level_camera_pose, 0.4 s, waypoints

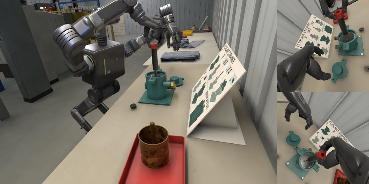R 64 143 820, 0 100 0, 100 0 -8, 25, tips 16 25 124, 24 64 126, 6 65 125, -10 43 56, -22 42 51. L 181 198 980, 0 100 0, -29 0 96, 76, tips 15 -1 124, 24 -92 125, 7 -93 125, -10 -40 66, -21 -39 59. Base. Camera 436, -4 43 90, 99 10 0
R516536455500600500600500492025t500500500i500500500m500500500r500500500l500500500 L545549495500600500471500596076t500500500i500500500m500500500r500500500l500500500 B500500500

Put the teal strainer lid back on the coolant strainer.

R516556455500600500600500492010t502532488i496480492m500486494r500499500l501499501 L548577496500600500465500594076t500499500r500500499
